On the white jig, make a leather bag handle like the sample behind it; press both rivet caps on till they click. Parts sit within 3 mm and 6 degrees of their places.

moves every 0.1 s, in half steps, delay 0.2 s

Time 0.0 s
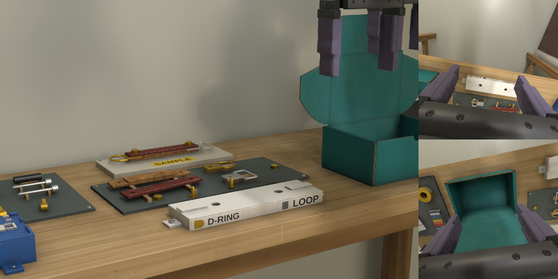C515 R583534539500600500415500448094e664483497 L549532460500600500415500448094e608483391

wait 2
R501500497 B501500500
R502500495 B503500500
R504500492 B504500500
R504500492 B505500500
R507500489 B506500500
R507500489 B507499500
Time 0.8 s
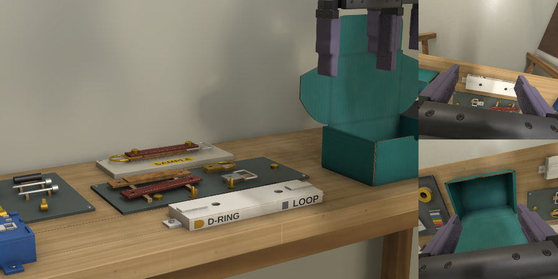C515 R583534539500600500415500448094e664484497 L549532461500600500415500448094e608483392

R508500487 B508499500
R511500483 B509500500
R510500481 B510500500
R510500480 B511499500
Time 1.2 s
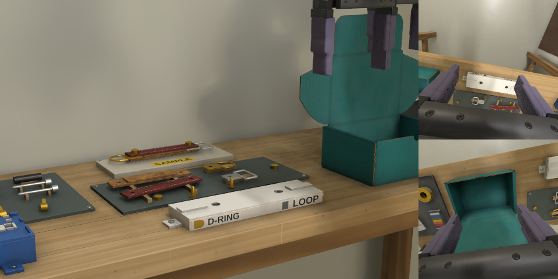C515 R583534539500600500415500448094e664485499 L548532463500600500415500448094e607483395

R512500481 B512499500
R513500478 B512499500
R512500474 B513500500
R514502474 B514500500
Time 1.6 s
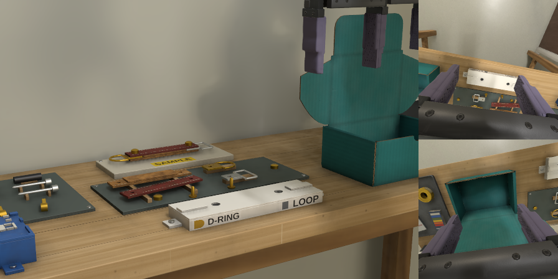C515 R584534539500600500414500448094e666486500 L545532468500600500415500448094e604483399

R513500476 B515499499
R514498474 B515499499
R516500473 B516499500
R515502471 B516499500
